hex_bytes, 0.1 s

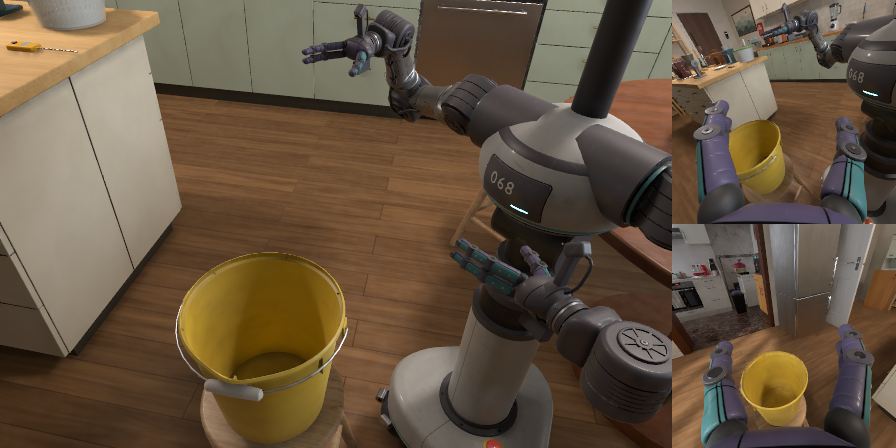R -5 276 768, -65 7 -76, -76 -2 65, 83, tips 0 -50 96, 8 49 97, -8 49 97. L 181 346 391, -38 7 92, 89 30 34, 83, tips 0 50 96, 8 -49 97, -8 -49 97. Camera 1327, 1 62 78, 100 -2 0

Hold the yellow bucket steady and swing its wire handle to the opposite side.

800800800800800800000800800800800800800800800800800800800800800800000800800800800800800800800800
